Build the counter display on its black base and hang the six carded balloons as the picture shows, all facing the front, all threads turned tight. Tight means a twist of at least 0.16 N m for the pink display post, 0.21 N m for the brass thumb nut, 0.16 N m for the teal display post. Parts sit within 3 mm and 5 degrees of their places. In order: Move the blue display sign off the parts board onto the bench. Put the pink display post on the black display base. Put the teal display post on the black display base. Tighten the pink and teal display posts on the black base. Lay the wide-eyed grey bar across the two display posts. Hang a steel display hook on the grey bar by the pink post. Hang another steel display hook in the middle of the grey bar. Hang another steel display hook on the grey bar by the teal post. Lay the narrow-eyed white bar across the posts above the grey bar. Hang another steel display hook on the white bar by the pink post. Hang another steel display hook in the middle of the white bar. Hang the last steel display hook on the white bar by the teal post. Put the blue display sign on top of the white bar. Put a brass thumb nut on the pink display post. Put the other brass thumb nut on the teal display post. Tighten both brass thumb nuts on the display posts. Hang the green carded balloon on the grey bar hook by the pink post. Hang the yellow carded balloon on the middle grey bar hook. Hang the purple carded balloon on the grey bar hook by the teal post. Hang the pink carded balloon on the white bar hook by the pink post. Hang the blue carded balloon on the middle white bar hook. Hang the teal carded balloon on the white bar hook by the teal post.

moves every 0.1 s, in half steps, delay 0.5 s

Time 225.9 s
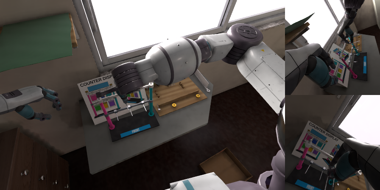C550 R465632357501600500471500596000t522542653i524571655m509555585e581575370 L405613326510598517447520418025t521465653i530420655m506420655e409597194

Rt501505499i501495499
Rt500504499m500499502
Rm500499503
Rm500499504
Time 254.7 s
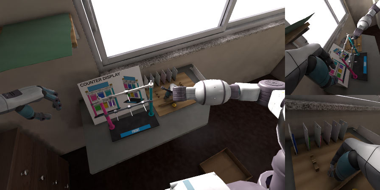C550 R532708419463592515542502591007t522539653i523578656m509555584e654646367 L405613326510598517447520418025t521465653i530420655m506420655e409598194

R500480500
R500464500500498500500t500501500m499499504e504480507
R500462500501492497500t500503500i500499500e508472509
R499472503501482494500t500507499i500495499m500499499e513472508
R499488503502472492500t499500500i500501500m500500501e518474505
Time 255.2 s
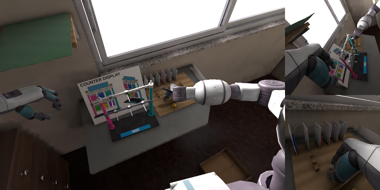C550 R532708419463592515542502591013t522535653i523581655m509555588e654646367 L405613326510598517447520418025t521465653i530420655m506420655e409598194

R499494506500466490500t500498500i500500501e522470504
R499496503502462489500i500501501
R498498501502462489500t500498500
R498498501503460491500
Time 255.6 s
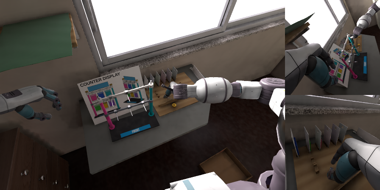C550 R532702418463592514539501592011t522537653i523581655m508554592e656642368 L405613326510598517447520418025t521465653i530420655m506420655e409598194

R499498503503460491500e521472503
R499498503504462492500
R497496502506462491500
R498498501506462491500e514472503
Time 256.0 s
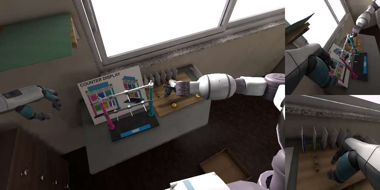C550 R531701419468594508515497599011t521536653i523581655m508555593e660636369 L405613326510598517447520418025t521465653i530420655m506420655e409598194

R498496501507462493500
R500500500506462494500
R498498501508462494500e511472502
R498498501508462494500
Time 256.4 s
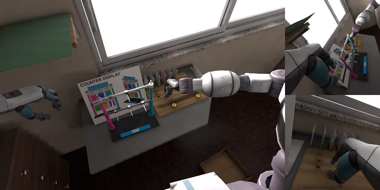C550 R531701419474596503488494599012t521536653i523580655m508555593e663631370 L405613326510598517447520418025t521465653i530420655m506420655e409598194

R498498501508462494500
R500500500508460494500
R500498500509460496500
R500498500509462499500e503462505
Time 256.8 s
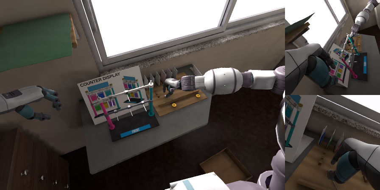C550 R531700419479598501461490592012t521536653i523580655m508555593e665625370 L405613326510598517447520418025t521465653i530420655m506420655e409598194

R500498500509462499500
R498498501511462498500
R497500499509464499500
R500498500507470500500
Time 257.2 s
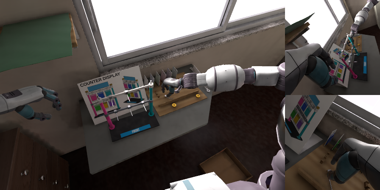C550 R531700419483599503437487576012t521536653i523580655m508555593e667620371 L405613326510598517447520418025t521465653i530420655m506420655e409598194

R500498500504478499500
R500500500503486501500
R500500500
R500500500500498500500
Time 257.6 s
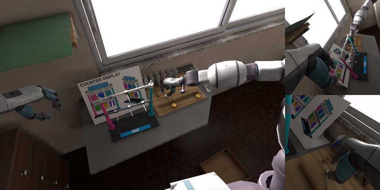C550 R531700419484598507418483555012t521536653i523580655m508555593e666611372 L405613326510598517447520418025t521465653i530420655m506420655e409597194

hold
hold
hold
R503514501500498500500e492498503
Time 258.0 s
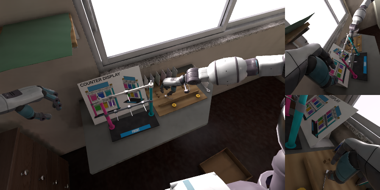C550 R531700419483598508412481542012t521536653i523580655m508555593e665606373 L405613326510598517447520418025t521465653i530420655m506420655e409597194

R504526502e494504502
R504528502
R503524501
R501520502
R500520500
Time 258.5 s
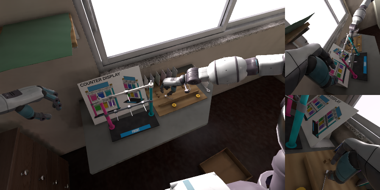C550 R531700419483598508411481542012t521536653i523580655m508555593e664605374 L405613326510598517447520418025t521465653i530420655m506420655e409597194

hold
Rt500501500i500497500
Rt500504501i500494500
hold
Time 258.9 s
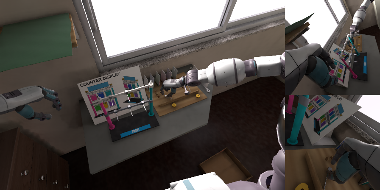C550 R531705420483598508411481541012t521536653i523580655m508555593e663608374 L405613326510598517447520418025t521465653i530420655m506420655e409597194

Rt501504500i501494500
Rt500506500i501494500
Rt500506500i501494500
Rt500505500i500498500
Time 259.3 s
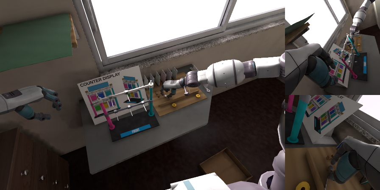C550 R531706420483598508411481541010t521537653i523579655m508555593e663608374 L405613326510598517447520418025t521465653i530420655m506420655e409597194

Rt500503499i500496499m500500499
Rt500506497i501492497m500500496
hold
Rt501508498i502490497m500500496
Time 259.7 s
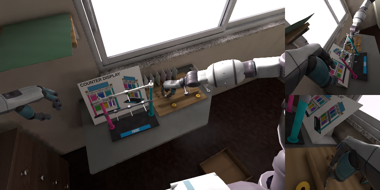C550 R531706419483598507411481541002t522542654i524572656m508555593e663608374 L405613326510598517447520418025t521465653i530420655m506420655e409597194

R501494502m500500496
R501482502i501491498m500500496
R500470500m500500496
R499470498
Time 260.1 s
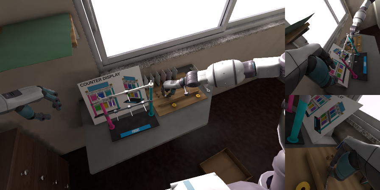C550 R531707420483598507411481541000t521542653i524571655m508555590e663609374 L405613326510598517447520418025t521465653i530420655m506420655e409597194

R500480500m500500496
hold
R500500500m500500496
hold
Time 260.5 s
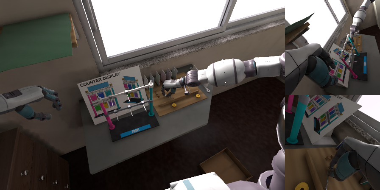C550 R531704420483598508411481541000t521542654i524570656m508555585e664607374 L405613326510598517447520418025t521465653i530420655m506420655e409597194

R499496498
R494480494500502500500
R488456489499506498500e504486499
R479428480499510498500e504476499
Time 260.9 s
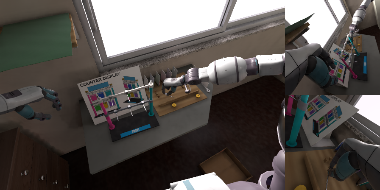C550 R531701420483598508411481541000t521542654i524570656m508555581e664605374 L405613326510598517447520418025t521465653i530420655m506420655e409597194

R473408475499514496500e504468499
R469396472499516496500e498460501
R468398471498516497500e488454503
R468398471498516497500e483450504
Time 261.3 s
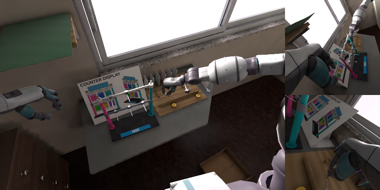C550 R530697419483598508412481543000t521542654i524570656m508555580e665604373 L405613326510598517447520418025t521465653i530420655m506420655e409598194

R467398472498516497500e475444505
R465400470498516497500e470444506
R464400471497518495500e467440505
R462402468497518495500e456442506
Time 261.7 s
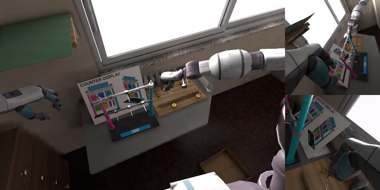C550 R525677413486599508416484552000t521542654i524570656m508555580e664597374 L405613326510598517447520418025t521465653i530420655m506420655e409597194

R460400469497518495500e453436505
R458404466497520495500e448434501
R455402465498522497500e438426498
R452412460497524495500
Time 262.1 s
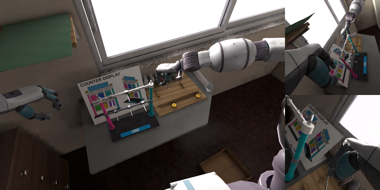C550 R518657407489599508423486562000t521542654i524570656m508555580e659586375 L405613326510598517447520418025t521465653i530420655m506420655e409597194

R446412456497528495500
R443432447494532494500e408434492
R440454444493534493500
R444492439493536493500
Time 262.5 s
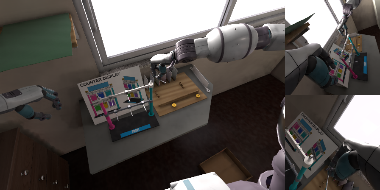C550 R510637400493599507433490573000t521542654i524570656m508555580e648572375 L405613326510598517447520418025t521465653i530420655m506420655e409598194

R450528437494534494500
R465546449495528496500e421500498
R479542466496520498500e446502498
R492528481
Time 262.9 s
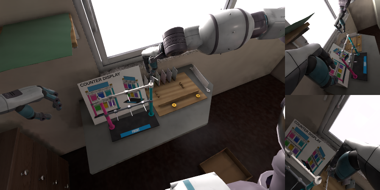C550 R499623390497600504450495586000t521542654i524570656m508555580e631559374 L405613326510598517447520418025t521465653i530420655m506420655e409598194

R496514491499504498500
R499508496
hold
hold
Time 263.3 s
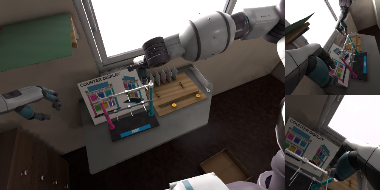C550 R492630379500600500468500595000t521542654i524570656m508555580e615558373 L405613326510598517447520418025t521465653i530420655m506420655e409598194

hold
R501500502501502502500
R501502502504506502500
R498504501506508501500
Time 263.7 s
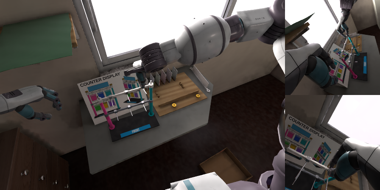C550 R491631378501600500470500595000t521542654i524570656m508555580e613559373 L405613326510598517447520418025t521465653i530420655m506420655e409597194

R497504499504506499500
R498502501
hold
R501504502500502500500
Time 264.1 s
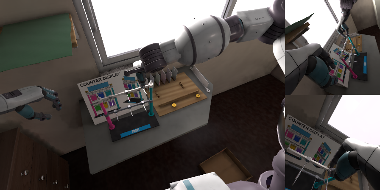C550 R491632378500600501472499596000t521542654i524570656m508555580e612559373 L405613326510598517447520418025t521465653i530420655m506420655e409597194

R501506502
R499506503
R498502504
R496500505
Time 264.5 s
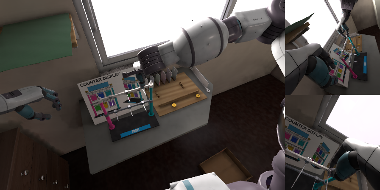C550 R491632378500600503474497597000t521542654i524570656m508555580e611558373 L405613326510598517447520418025t521465653i530420655m506420655e409597194

R498500504
R499502503
R501504502
R500508500
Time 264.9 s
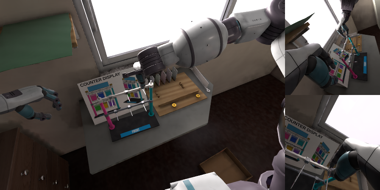C550 R491633379500600503475497597000t521542654i524570656m508555580e611559373 L405613326510598517447520418025t521465653i530420655m506420655e409597194

R500510500
hold
hold
hold
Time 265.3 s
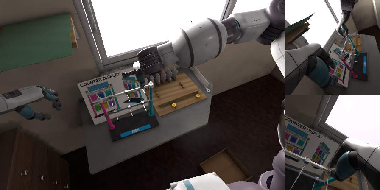C550 R491633379500600503475497597000t521542654i524570656m508555580e610559373 L405613326510598517447520418025t521465653i530420655m506420655e409597194

R500504500504500502500
R499508498505500504500
R499512498
R500510500t502507498i501495498m500501500
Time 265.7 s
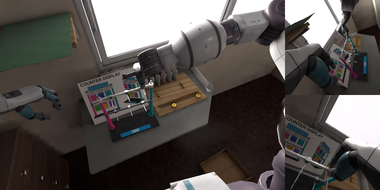C550 R491635379500600503475497597000t521542654i524570656m508555580e610560373 L405613326510598517447520418025t521465653i530420655m506420655e409597194

R500508500t500502499i500498499m500501500e499496498
Rt500499500i500501500m500499500
Rm500499500
Rt500499500i500501500
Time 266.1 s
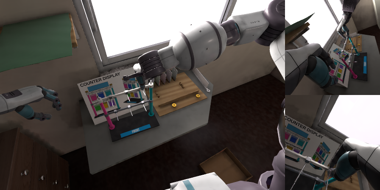C550 R491636379499600505475495597000t521542654i524570656m508555580e610561374 L405613326510598517447520418025t521465653i530420655m506420655e409597194

Rt500499500i500501500
Rt500497500i499503500
Rt500494500i499508500m500500503
Rt501491499i499509499m500497505
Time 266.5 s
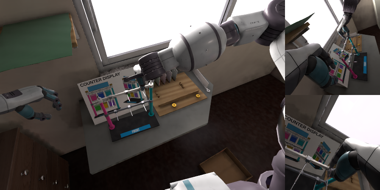C550 R491637379499600505475495597002t521540654i524571656m508555580e610560373 L405613326510598517447520418025t521465653i530420655m506420655e409598194

Rt500494499m500500508
Rt500498500m500500505
Rt500501500m500500504
R500496500m500500503
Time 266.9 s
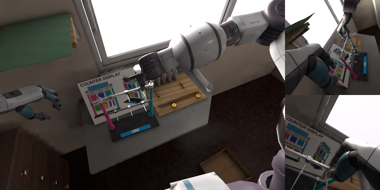C550 R491637379499600505475495597007t521537654i524574655m508555580e610560373 L405613326510598517447520418025t521465653i530420655m506420655e409598194

R500480500
R504462502t500501500m500500503
R515450512500494500500t500502500m500500503
R525448519500490500500m500501503
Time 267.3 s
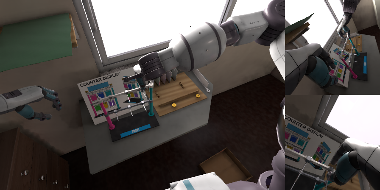C550 R491637379499600505475495597015t521532653i523581655m509553587e610560373 L405613326510598517447520418025t521465653i530420655m506420655e409598194

R521466517500492500500t500502500e534484496
R510486508
hold
hold
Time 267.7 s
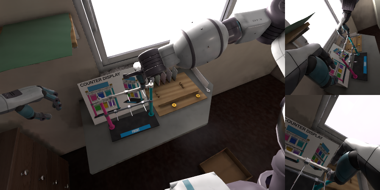C550 R491631379499600505474495596013t522533653i523581655m509553591e613558373 L405613326510598517447520418025t521465653i530420655m506420655e409597194

hold
hold
Rt500499501i500502501m500500501
Rt499489503i500514503m499502514
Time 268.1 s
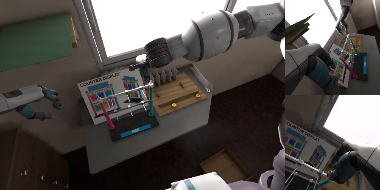C550 R494626382499600505470495595012t522535653i523581655m509554593e617556372 L406613326510598517447520418025t521465653i530420655m506420655e409597194

Rt499471503i501527503m498512538
Rt500463500i504538499m497547556
Rt501462496i506532497m498571546
Ri506522496m499563522
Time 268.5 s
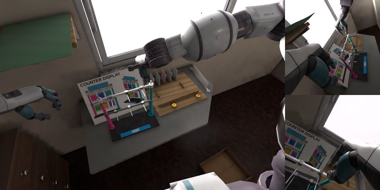C550 R494626382499600505470495595012t522535653i523582655m509554593e617556372 L405613326510598517447520418025t521465653i530420655m506420655e409597194

Rm500532504
Rm500512499
hold
hold
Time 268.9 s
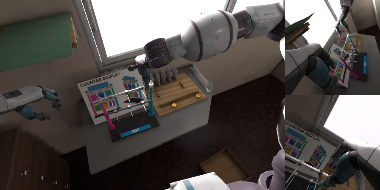C550 R494626382499600505470495595088t521499655i527620656m505595651e617556372 L405613326510598517447520418025t521465653i530420655m506420655e409597194

R521494503500492500500t500508502i500497501m500496500
R546486510500484500500t500511501i500493501m500492500
R577486525500474500500t500514501i500490501m500489500e609508501
R597494536498466501500t499512500i500490500m500489500e636520498
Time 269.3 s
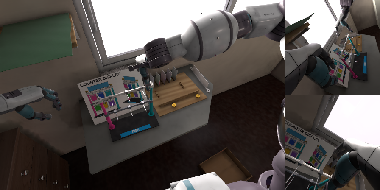C550 R494626382499600505470495595119t522486652i530630654m505630655e617556372 L405613326510598517447520418025t521465653i530420655m506420655e409597194

R605510548498462501500t499510500i500490500m500489500e648538494
R601526553498462501500t499510500i500490500m500489500e643552490
R594538557498462501500t500511500i500489500m500489500e628560486
R588542559498462501500t500512500i500490500m500489500e615556480
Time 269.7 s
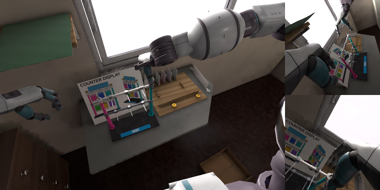C550 R502624384499600505461495592105t522497653i530622655m505623655e629556373 L405613326510598517447520418025t521465653i530420655m506420655e409597194

R586550563500462500500t500510500i500490500m500489500e601556478
R585552561500464500500t500509500i500490500m500489500e593558476
R583556562498466501500t500508500i500489500m500489500e578554476
R581556563498466501500t500508500i500489500m500489500
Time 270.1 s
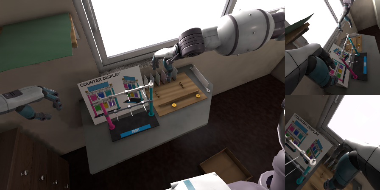C550 R522628394497600505437495578079t521510653i530609655m505609655e657565371 L405613326510598518447520418025t521465653i530420655m506420655e409597194

R580560564498466501500t500509500i500489500m500489500
R577558564500466500500t500509500i500489500m500489500
R576560562500468500500t500510500i500494500m500494500
R576560562500468500500t500504500i500493500m500495500e527554489
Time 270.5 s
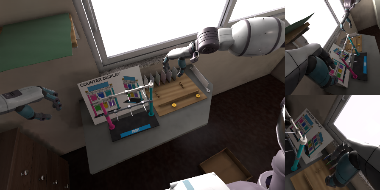C550 R539638406496600504419495559054t521522653i530596655m506595655e676576366 L405613326510598517447520418025t521465653i530420655m506420655e409598194

R577560564500468500500t500504500e519554492
R577558564500468500500t500501499i500496499m500498499e511554495
R576560562500468500500t501506498i500495498m500497499e503554498
R577560564500470500500t500501500i500501500m500499500e493550504
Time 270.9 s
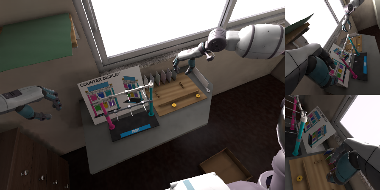C550 R555650419495600502408495538030t521532654i530583655m506582655e686589362 L405613326510598517447520418025t521465653i530420655m506420655e409598194

R577560564502470499500i500502501e485548510
R579558563502470499500e479544512
R576554562502472499500e471538515
R577554561501472497500e462534519
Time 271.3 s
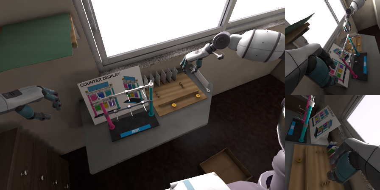C550 R571662432494600501402494516022t521536653i530577654m506579654e689600361 L405613326510598517447520418025t521465653i530420655m506420655e409597194

R580556562501474497500e454534524
R577548561501474497500e448528523
R565540550501478497500e448520523
R548528535501484497500
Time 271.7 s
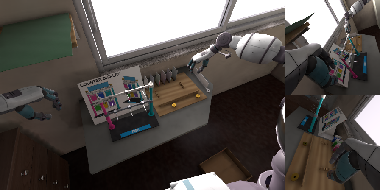C550 R587674446493600500400493495023t521536653i530580655m506579655e686609363 L405613326510598517447520418025t521465653i530420655m506420655e409597194

R529516521501492497500
R512506511501496497500
R503500505
hold
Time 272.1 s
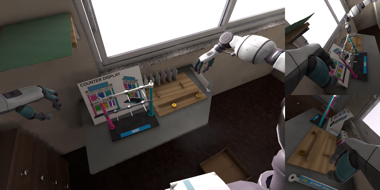C550 R602684457493600499403493478023t521536653i530579655m506579655e676616368 L405613326510598517447520418025t521465653i530420655m506420655e409598194

R500500500
hold
R500502500
R500514500502500499500
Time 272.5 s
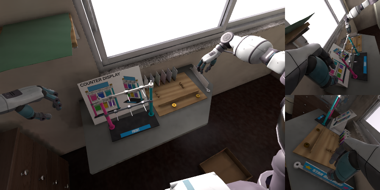C550 R606686460493600499404493473023t521536653i530579655m506579655e672617369 L405613326510598517447520418025t521465653i530420655m506420655e409598194

R500528500
R500534500
R501532502
R500530500
R500530500
